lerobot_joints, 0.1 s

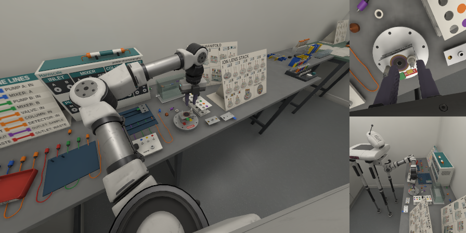R joints -27 108 80 101 71 96 -76, 673 -220 135, 0 0 -100, -2 -100 0, 28. Torso joints 613. Base. Camera 248 -21 506, 67 -18 -71, -26 -96 0
{"j1.pos": -26.6, "j2.pos": 107.6, "j3.pos": 79.8, "j4.pos": 101.1, "j5.pos": 70.8, "j6.pos": 95.9, "j7.pos": -75.8, "grip.pos": 25, "t1.pos": 612.6, "forward.pos": 0.0, "left.pos": 0.0, "turn_left.pos": 0.0}

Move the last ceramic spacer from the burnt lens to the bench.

{"j1.pos": -26.3, "j2.pos": 107.7, "j3.pos": 79.7, "j4.pos": 102.3, "j5.pos": 70.3, "j6.pos": 95.5, "j7.pos": -77.3, "grip.pos": 25, "t1.pos": 612.6, "forward.pos": 0.0, "left.pos": 0.0, "turn_left.pos": 0.0}
